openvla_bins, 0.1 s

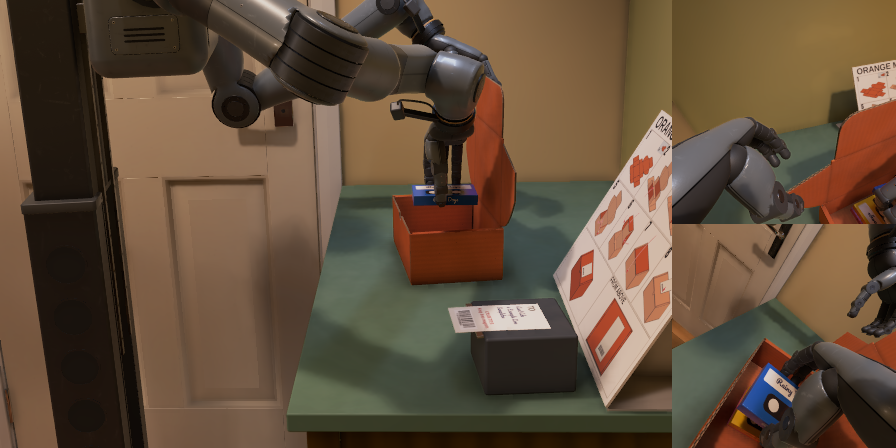R 167 -55 1519, 4 95 30, 1 -30 95, 62, tips 17 6 124, 27 85 125, 6 85 124, -16 85 121. L 237 -217 1664, 5 98 -18, -100 5 -4, 47, tips 16 -15 124, 26 -79 125, 6 -79 125, -15 -79 121. Base. Camera 544, -4 -95 -31

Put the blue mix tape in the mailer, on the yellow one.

131 140 135 128 125 127 125 128 128 128 128 128 128 128 128 128 128 128 128 128 128 128 128 128 128 124 128 128 128 128 128 128 128 128 128 128 128 128 128 128 128
